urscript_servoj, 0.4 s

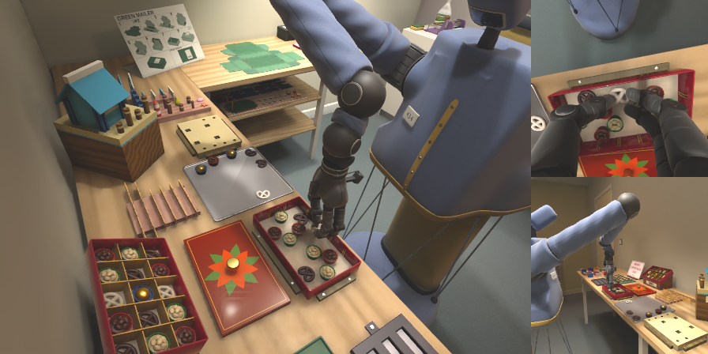R joints 121 6 -106 120 -64 20 116, 525 143 63, 0 0 -100, 2 100 0, 16, tips 0 -20 177, 15 19 179, -15 19 178. Torso joints 498. Base. Camera 855 599 674, -26 -71 -65, -95 31 5
servoj([2.1121, 0.0999, -1.8552, 2.1006, -1.1100, 0.3477, 2.0255])
rq_move(227)
set_thumb([0.000, -0.020, 0.177])
set_index([0.015, 0.019, 0.179])
set_middle([-0.015, 0.019, 0.178])
set_torso([0.498])
set_base([0.000, 0.000, 0.0000])

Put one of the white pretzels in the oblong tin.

servoj([2.0728, 0.0883, -1.8769, 2.1012, -1.1040, 0.3002, 2.0329])
rq_move(253)
set_thumb([0.000, -0.016, 0.175])
set_index([0.015, 0.015, 0.177])
set_middle([-0.015, 0.015, 0.177])
set_base([0.000, 0.000, -0.0002])
